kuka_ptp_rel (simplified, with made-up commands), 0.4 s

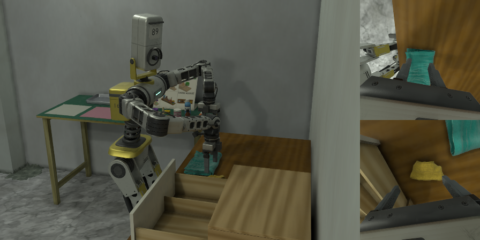R joints 88 48 -99 106 86 -81 64, 429 -202 906, -1 0 -100, 11 99 0, 110. L joints 105 52 -106 129 94 -81 -26, 336 176 966, 0 0 -100, 98 -19 0, 44. Torso joints 419. Base. Camera 771 -1833 1679, -27 91 -32, 96 28 -2

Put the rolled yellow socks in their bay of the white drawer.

R: PTP_REL {A1 -4.97, A2 -5.31, A3 -3.70, A4 -3.78, A5 -4.96, A6 6.01, A7 15.09}
R: GRIP(109.5)
L: PTP_REL {A1 -0.10, A2 -0.03, A3 -0.08, A4 0.01, A5 -0.15, A6 0.09, A7 0.05}
SET_torso({t1 0.9})
